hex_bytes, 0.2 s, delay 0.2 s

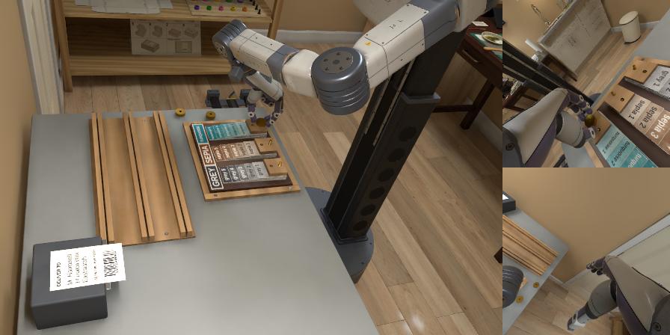R -47 373 1085, 0 100 0, -95 0 -30, 96, tips 15 -12 123, 21 106 124, 4 106 125, -13 107 122, -28 104 102. L 144 682 944, 0 100 0, -100 0 4, 21, tips 17 -28 124, 24 -66 126, 3 -61 125, -10 -43 56, -22 -42 51. Camera 731, 11 67 74, 99 -17 0

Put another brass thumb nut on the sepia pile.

8008008008008008000008008008008008008008008008008008008008008008007EB8677527FC8006946A77FC80380E7FD8138078127F38098018048277FD80E821
